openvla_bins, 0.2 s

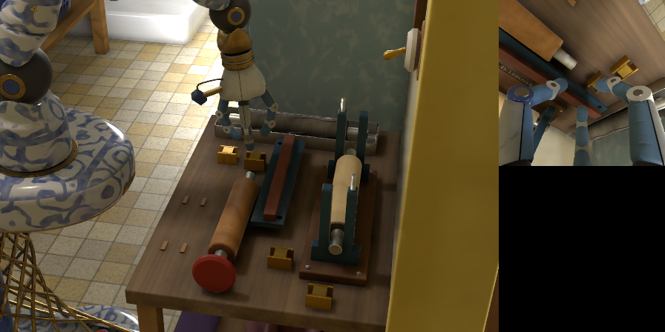R 1 -58 1450, 14 85 50, 0 -51 86, 46, tips 0 -32 146, 27 15 146, -27 15 146. Base. Camera 840, 0 -84 -55

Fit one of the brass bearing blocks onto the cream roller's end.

103 124 153 124 106 108 92 128 128 128 128 128 128 128 128 128 128 128 128
